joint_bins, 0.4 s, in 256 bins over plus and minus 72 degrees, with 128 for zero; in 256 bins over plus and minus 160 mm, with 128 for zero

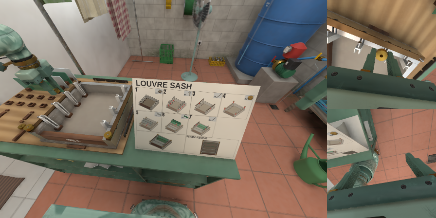R joints 158 73 -117 117 164 -134 94, 401 -363 1058, -1 -1 -100, -1 -100 1, 110. L joints 120 65 -111 63 132 -105 130, 548 556 909, 1 0 -100, 99 17 1, 26. Torso joints 216. Base. Head 5 50. Camera 198 8 1244, 64 6 -77, 9 -100 0

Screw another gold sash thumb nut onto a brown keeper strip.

129 128 128 128 129 128 128 255 129 110 125 136 132 133 150 1 127 128 128 128 128 128
